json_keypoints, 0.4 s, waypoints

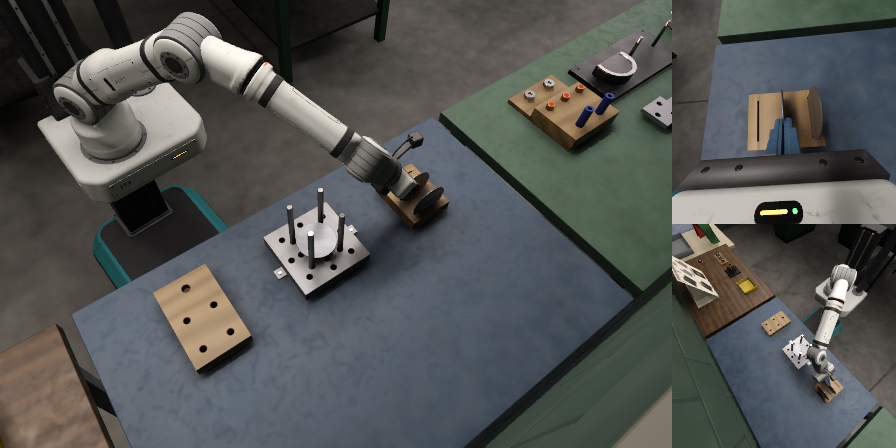R 683 430 86, 5 61 -79, 100 -8 0, 1. Base. Camera 1067 -144 960, -39 37 -84, 65 76 2
{"arm": {"points": [677.5, 356.9, 180.9, 672.7, 431.2, 86.2, 693.9, 429.4, 86.1]}, "base": [0.0, 0.0, 0.000]}

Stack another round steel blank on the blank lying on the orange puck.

{"arm": {"points": [656.4, 340.2, 241.1, 676.0, 415.1, 148.8, 695.4, 412.0, 152.6]}}
